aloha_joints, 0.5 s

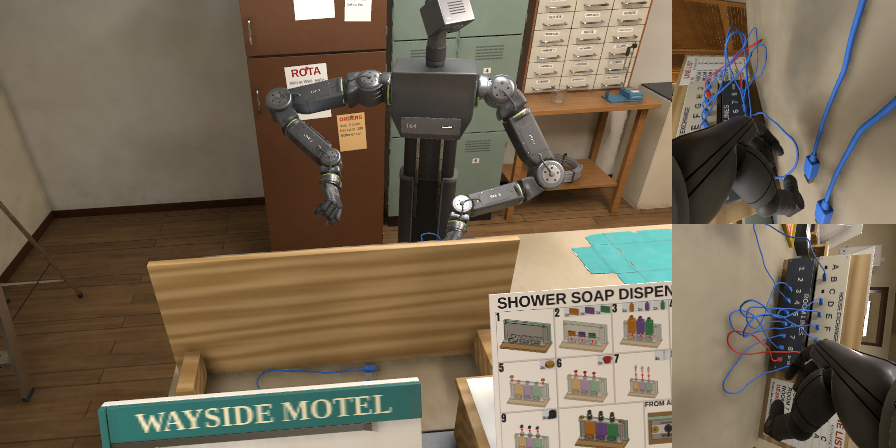R joints 62 79 -95 130 0 -46 27, 473 -302 184, 56 -47 -68, 64 77 0, 16, tips 14 19 91, 14 59 91, 5 36 62, -8 34 56, -18 33 50. L joints 26 38 -76 109 -23 -60 21, 459 110 39, 59 44 -68, -60 80 0, 16, tips 14 -19 90, 14 -59 92, 5 -36 62, -8 -34 55, -18 -33 50. Torso joints 815. Base. Camera 1737 30 1019, -82 -19 -54, -20 98 -4
[0.448, 0.657, -1.322, 1.898, -0.406, -1.045, 0.374, 0.20, 0.014, -0.019, 0.090, 0.014, -0.059, 0.092, 0.005, -0.036, 0.062, -0.008, -0.034, 0.055, -0.018, -0.033, 0.050, 1.083, 1.377, -1.664, 2.264, -0.004, -0.800, 0.473, 0.20, 0.014, 0.019, 0.091, 0.014, 0.059, 0.091, 0.005, 0.036, 0.062, -0.008, 0.034, 0.056, -0.018, 0.033, 0.050, 0.815, 0.000, 0.000, 0.000]

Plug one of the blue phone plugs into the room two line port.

[0.428, 0.609, -1.330, 1.754, -0.475, -0.996, 0.469, 0.19, 0.014, -0.020, 0.091, 0.014, -0.059, 0.092, 0.005, -0.036, 0.062, -0.008, -0.034, 0.055, -0.018, -0.033, 0.050, 1.083, 1.377, -1.664, 2.265, -0.003, -0.800, 0.473, 0.20, 0.014, 0.018, 0.091, 0.014, 0.059, 0.091, 0.005, 0.036, 0.063, -0.008, 0.034, 0.056, -0.018, 0.033, 0.050, 0.815, 0.000, 0.000, 0.000]
